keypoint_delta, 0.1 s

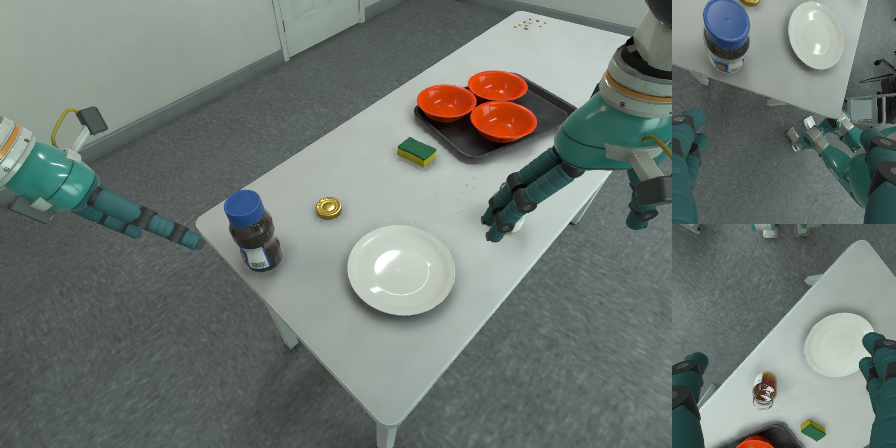R 218 320 254, 0 100 0, -100 0 3, 126, tips 0 -75 146, 12 74 147, -12 74 147. L -242 326 277, 47 87 12, 79 -35 -51, 126, tips 0 75 145, 12 -74 147, -12 -74 147. Camera 611, -7 77 64, 100 9 0

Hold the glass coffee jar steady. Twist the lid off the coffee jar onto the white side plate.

R500500500500500500500500500 L505526542487508474507496508
